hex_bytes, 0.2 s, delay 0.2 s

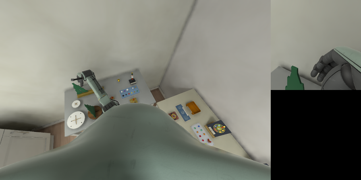R -534 737 493, -42 88 -21, -47 -1 88, 39, tips 19 27 149, 31 85 150, 8 86 149, -13 49 80. Base. Camera 1728, 0 87 49, 100 0 0

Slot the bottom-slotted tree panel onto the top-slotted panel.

7F37EB85D7F582983FA81800800800800800800800800800800800800800800800
